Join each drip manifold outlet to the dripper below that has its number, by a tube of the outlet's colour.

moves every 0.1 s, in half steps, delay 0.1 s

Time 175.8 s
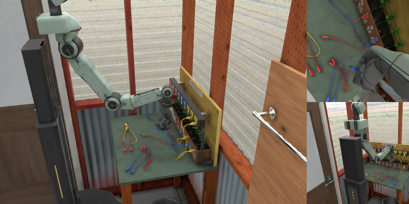C527 R503739625450573454563568538000t522542629i525567631m508553578r487551569e431693636

R529474521487556471500
R527476521491556472500
R525476521495556470500t505523486i505478484m500500499r500501499
R525476519495556470500
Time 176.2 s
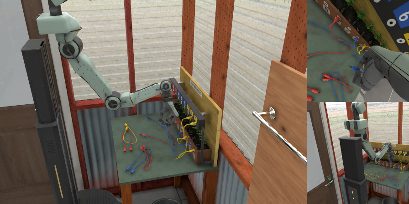C527 R510732631451582472586550495000t522542629i525566631m508554577r487551568e430694640

R523478519497554470500
R521480519502554468500
R521478519503554468500
R521476519505554468500
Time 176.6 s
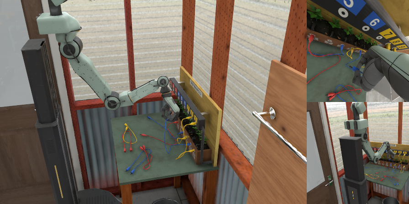C527 R515729635462592489587532462000t523542629i525566631m508554577r487552567e429695642

R521478519507554468500
R521478519507554468500
R521478519509554468500
R519476517509554468500
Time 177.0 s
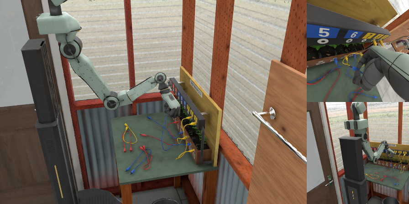C527 R521723641488599508567514427000t523542629i525566631m508554577r487552567e426696644

R519476517511554469500
R521476517511552469500
R521478517511546471500
R521482515509540474500
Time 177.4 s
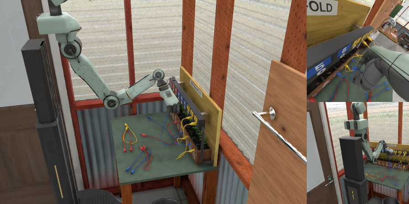C527 R527718645517597515536509407000t523542629i525566631m508554577r487552567e426696647

R519486513507530482500
R520490509505522488500
R514496507504512494500
R510498504502504498500
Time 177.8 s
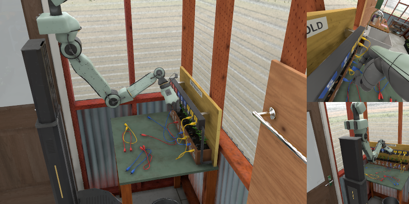C527 R532716647529594515520510403000t523542629i525566631m508554576r487552567e428694649

hold
hold
hold
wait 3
R506500500
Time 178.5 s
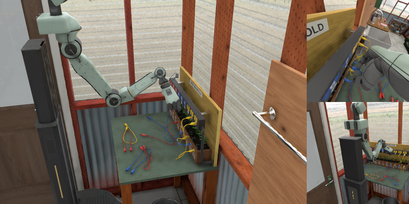C527 R532715647529594515520510402000t523542629i525566631m508554577r487552567e428694649

R510500502
R512500503
R512500503
R510498502
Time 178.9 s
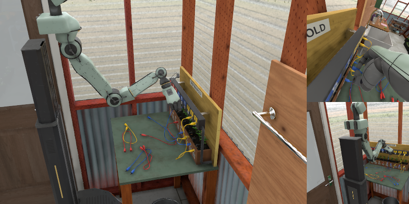C527 R534716647529594515520510402000t523542629i525566631m508554577r487552567e430693650

R510498502
R508498500500500498500
R508498500
hold
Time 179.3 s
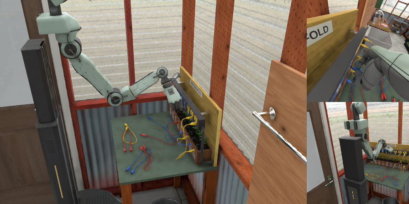C527 R536715648530594515520510403000t523542629i525566631m508554576r487552567e431692650

R506498500
hold
R504500498
hold
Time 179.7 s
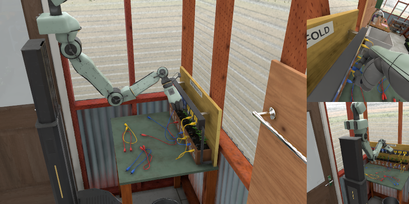C527 R536715648530594515520510403000t523542629i525566631m508554576r487552567e432692650

hold
R504496498
R506494498
R510494500
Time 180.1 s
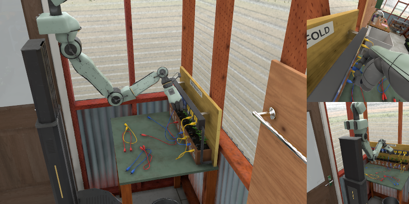C527 R537715648530594515520510403000t523542629i525566631m508554576r487552567e432692650

R514494501
R518494503
R524494505
R524494505
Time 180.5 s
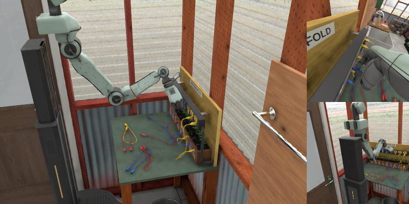C527 R538714648529594515520510402000t522542628i524567632m508554576r487552567e434690651

R524494505t504523487m500501499
R524494505
R524494505
hold
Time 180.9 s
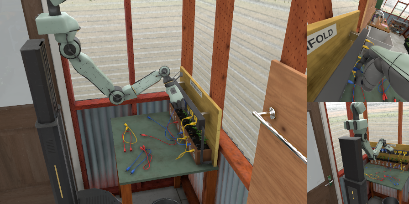C527 R539714649529594515519510402000t518543628i524567632m508555576r487552567e435689651

hold
hold
R512498501
R504500498
R500502498
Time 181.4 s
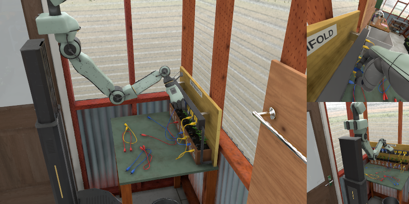C527 R539714649530594515519510402000t518543628i524567632m508555576r487552567e434690651

R498504498
R496502498
R498502498
hold
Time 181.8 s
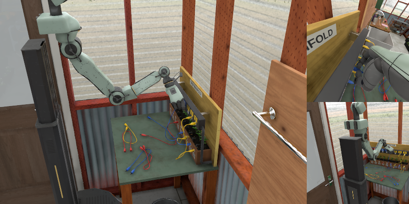C527 R539714649530594516520510402000t519543628i524567632m508555576r487552567e434691651

hold
R500502498t503512494i502487492
R502502498t499500500i500499500
Rt500499500i500501500
hold
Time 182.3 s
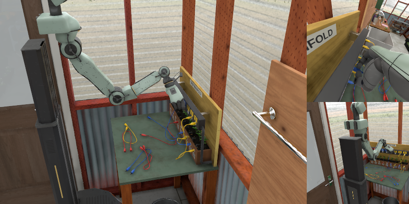C527 R539714648530594515520510402001t518541628i524568632m508555576r487552567e434690651

Rt501499500i500502500
R500502500
R496500500t501495500i500505500m500500501r500500501
R492494500t502491502i499509499m500499506r500498505
R484486499498496502500t503488502i499511498m500499507r500497508
R472480503494492502500t502494500m500500507r500497508
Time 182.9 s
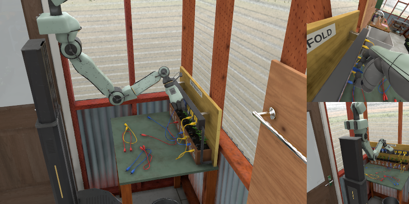C527 R538713648530594515520510403012t520534629i524575632m508554579r487550571e433691650

R449480510490482506500t501499499m500500507r500499506
R429484519486470509500t500503499m500499506r500500504
R413500530485458515500
R404520540489448522500
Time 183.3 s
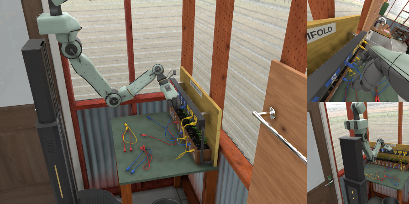C527 R528710650524596512533504406017t522531629i523581630m508553587r487548578e426695651

R410538542493442526500m500500501r500500501
R420552546499440528500
R430560547503440528500
R434560547507440526500
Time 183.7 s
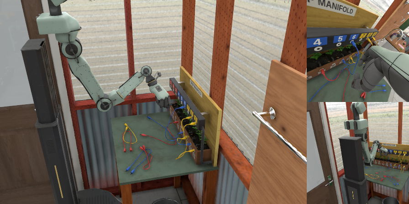C527 R505719661499599512572509431016t522532629i523581630m508553589r487549580e408703648

R436560547511440525500
R438560547513440521500
R438560545515438517500
R436556545515438513500
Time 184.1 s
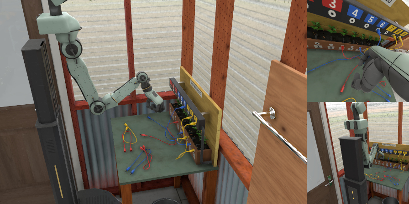C527 R489732671476596512592527472016t522532629i523581630m508553589r487549580e398706644

R434554543516438509500
R434552541516438505500
R432552541516438499500
R430552541518438495500
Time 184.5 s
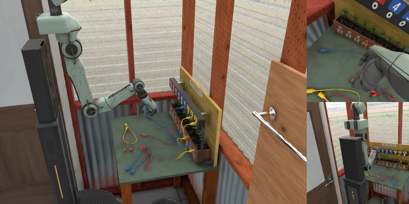C527 R476742679466594509594532514016t522532629i523581630m508553589r487549580e390707641

R426554543518438493500
R422556544521440489500
R416562546525444489500
R414564548527450489500
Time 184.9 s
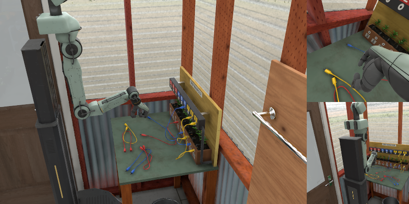C527 R458756690470595505574520564016t522532629i523581630m508553589r487549580e373708636

R422558544526460493500
R434552535524472497500
R453544526520484499500
R469534517514494501500
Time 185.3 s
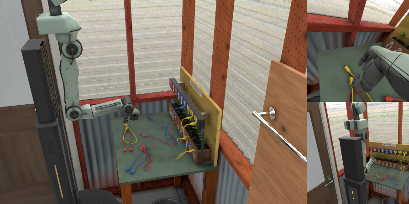C527 R442768699472595513554504584016t522532629i523581630m508553589r487549580e365707633

R484522509508498502500
R494512504
hold
R500502500
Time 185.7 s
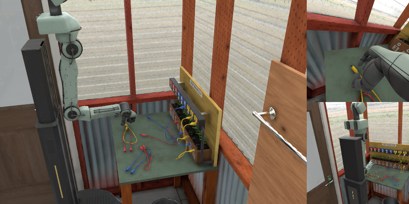C527 R439772701471594517552500585016t522532629i523581630m508553589r487549580e364707632

hold
hold
hold
R500506510500498500500
R499514518
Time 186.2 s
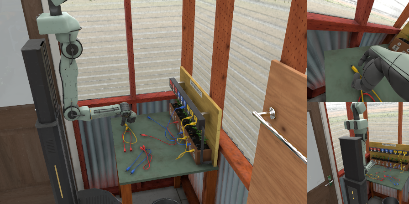C527 R439772701471594518552500585016t522532629i523581630m508553589r487549580e365707632

R499520520
R499526518500498500500
R499526512
R500524504
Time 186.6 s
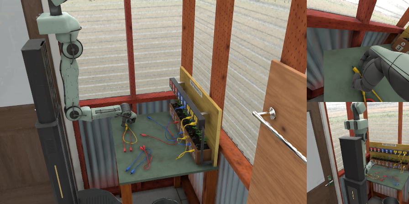C527 R438777705470594517551501586016t522532629i523581630m508553589r487549580e368707633

R500518502
R500510500
R500506500
hold
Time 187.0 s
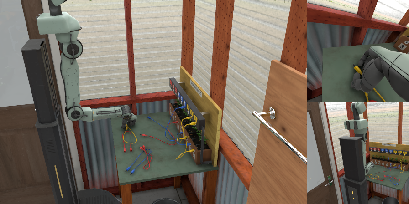C527 R439781706470594517551501586016t522532628i523581630m508553589r487549580e368707633

hold
R500500500t500503500i500497500
R500496500t500504500i500495500
R500494500t500504500
Ri500495500
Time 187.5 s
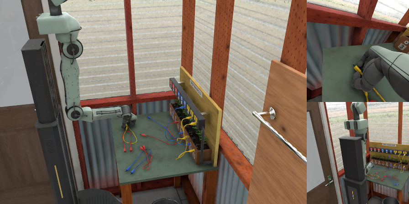C527 R439780706470594517551501586010t522536628i523577630m508553589r487549580e368707633

Rt500502500i500495500
Rt500502500i500495500
R500498500t500502500i500495500
Rt500503500i501495500
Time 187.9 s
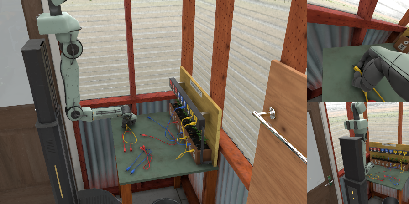C527 R439780706470594517551500586004t522538629i524571631m508553589r487549580e368707633

Rt500503500i501495500
Rt500499500i501495500
R500498500t501507497i501493496m500500499r500500498
R500494500t502516492i503487491m500499496r500500496
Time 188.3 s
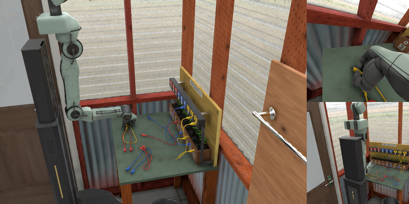C527 R439780706470594517551500586001t522539629i525566631m508553589r487549579e368707633

R500490500t503523487i504482486
R500484500m500500496r500500496
R500480500t504524487i500480487m500500496r500500497
R500480500i503479486m500500496r500500497
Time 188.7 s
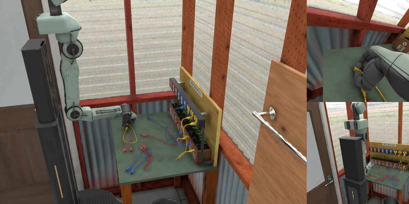C527 R439776705471594517551500586000t522541628i525567631m508552584r487549574e367707633

R500486500t504523487m500500496r500501497
R500492500i505478484m500500496r500501497
hold
Rm500501497r500501497
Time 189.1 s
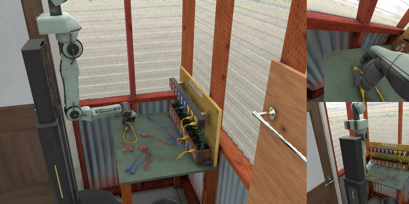C527 R439774705471594517551500586000t522542628i525567631m508552579r487550571e367707633

hold
hold
Rm500501499r500501499
R504494500
R512480497496502500500
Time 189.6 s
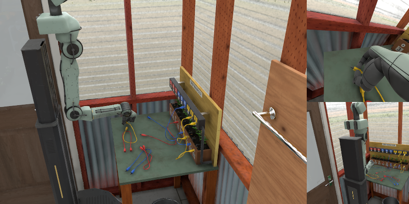C527 R439774705470594517551501586000t522542628i524567631m508554576r487551568e367707633

R531470489488510499500
R553470480480522501500
R569474475476534505500
R580478468475548511500
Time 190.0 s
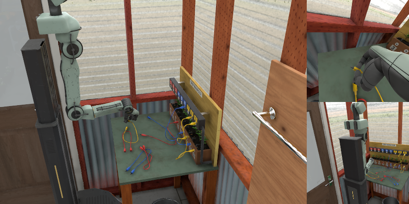C527 R445769703471595512558508581000t522542628i524567631m508554576r487551568e370708634

R580482466479558513500
R574486465483564513500
R568488465487564513500
R562490467489564514500
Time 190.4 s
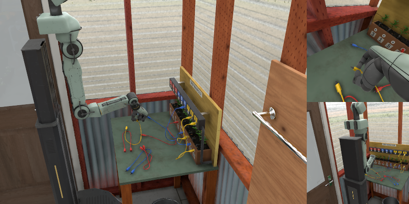C527 R464764695466593512587527543000t522542628i524567631m508554576r487551568e380708639

R560494469491566512500
R558496467494566510500
R556494467494566508500
R558492467492566506500
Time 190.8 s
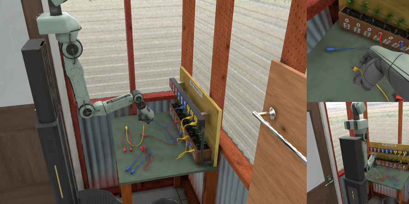C527 R477763688466591525593536495000t522542628i524567631m508554576r487551568e388707641

R560492465488566503500
R562492465486566499500
R564490467482564493500
R568488465479562487500
